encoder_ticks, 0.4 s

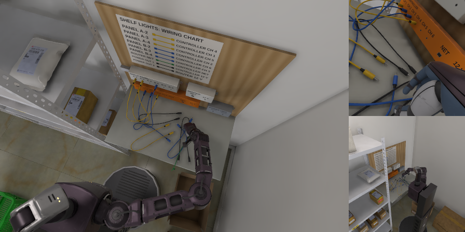R joints 82 65 -101 82 114 -40 -33, 526 -302 921, -6 8 -99, 79 61 0, 11, tips 12 22 104, 13 56 105, 5 36 62, -9 34 55, -18 33 50. Torso joints 698. Base. Camera 250 -314 1977, 31 10 -94, 31 -95 1
2980,2789,901,2984,3349,1588,1675,11,12,22,104,13,56,105,5,36,62,-9,34,55,-18,33,50,698,0,0,2048

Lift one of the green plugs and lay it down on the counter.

2890,2840,974,3029,3368,1668,1328,12,13,22,105,12,57,105,5,36,63,-9,34,55,-17,33,50,698,0,0,2048
